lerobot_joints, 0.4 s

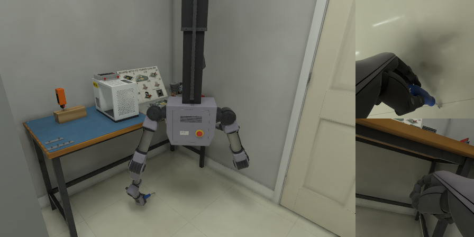R joints -7 21 136 62 -65 -6, 418 -140 553, 13 60 -79, 75 46 47, 0, tips 33 78 95, 26 110 121, 5 40 64, -11 38 58, -27 36 55. L joints -27 18 62 83 -25 98, 147 358 71, 84 -36 -41, 41 -6 91, 18, tips 15 -28 124, 22 -59 126, 5 -63 125, -12 -43 56, -28 -40 51. Torso joints 24. Base. Camera -1236 22 1353, 92 4 -38, 5 -100 1
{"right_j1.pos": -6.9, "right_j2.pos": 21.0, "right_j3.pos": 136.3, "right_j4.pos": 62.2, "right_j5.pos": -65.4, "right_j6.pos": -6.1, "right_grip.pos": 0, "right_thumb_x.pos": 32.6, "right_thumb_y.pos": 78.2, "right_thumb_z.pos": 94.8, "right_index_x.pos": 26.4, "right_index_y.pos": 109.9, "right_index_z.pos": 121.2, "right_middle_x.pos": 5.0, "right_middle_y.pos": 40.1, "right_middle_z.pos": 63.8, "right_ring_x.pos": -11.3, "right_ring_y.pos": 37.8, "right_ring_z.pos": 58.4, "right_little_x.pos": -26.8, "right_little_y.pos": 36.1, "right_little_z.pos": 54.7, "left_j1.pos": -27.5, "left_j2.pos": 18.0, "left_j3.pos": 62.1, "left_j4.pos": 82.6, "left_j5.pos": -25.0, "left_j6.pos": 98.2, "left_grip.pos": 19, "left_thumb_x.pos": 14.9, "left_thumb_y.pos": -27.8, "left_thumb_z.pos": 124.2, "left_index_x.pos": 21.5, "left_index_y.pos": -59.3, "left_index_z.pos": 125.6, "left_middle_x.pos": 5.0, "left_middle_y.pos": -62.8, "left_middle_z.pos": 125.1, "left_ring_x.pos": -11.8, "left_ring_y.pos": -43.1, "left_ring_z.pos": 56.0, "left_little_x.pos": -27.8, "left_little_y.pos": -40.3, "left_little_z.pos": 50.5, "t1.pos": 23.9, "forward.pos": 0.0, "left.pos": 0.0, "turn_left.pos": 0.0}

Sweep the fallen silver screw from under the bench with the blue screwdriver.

{"right_j1.pos": -7.0, "right_j2.pos": 20.9, "right_j3.pos": 136.3, "right_j4.pos": 62.2, "right_j5.pos": -65.4, "right_j6.pos": -6.0, "right_grip.pos": 0, "right_thumb_x.pos": 32.8, "right_thumb_y.pos": 78.2, "right_thumb_z.pos": 94.8, "right_index_x.pos": 26.0, "right_index_y.pos": 110.0, "right_index_z.pos": 121.1, "right_middle_x.pos": 5.0, "right_middle_y.pos": 40.2, "right_middle_z.pos": 64.0, "right_ring_x.pos": -11.1, "right_ring_y.pos": 37.9, "right_ring_z.pos": 58.3, "right_little_x.pos": -26.6, "right_little_y.pos": 35.4, "right_little_z.pos": 55.3, "left_j1.pos": -29.3, "left_j2.pos": 17.0, "left_j3.pos": 63.4, "left_j4.pos": 82.7, "left_j5.pos": -25.7, "left_j6.pos": 98.4, "left_grip.pos": 4, "left_thumb_x.pos": 19.1, "left_thumb_y.pos": -61.7, "left_thumb_z.pos": 110.3, "left_index_x.pos": 19.6, "left_index_y.pos": -41.1, "left_index_z.pos": 118.3, "left_middle_x.pos": 5.0, "left_middle_y.pos": -45.5, "left_middle_z.pos": 116.9, "left_ring_x.pos": -11.7, "left_ring_y.pos": -43.2, "left_ring_z.pos": 56.0, "left_little_x.pos": -27.6, "left_little_y.pos": -40.3, "left_little_z.pos": 50.4, "t1.pos": 23.9, "forward.pos": 0.0, "left.pos": 0.0, "turn_left.pos": 0.0}
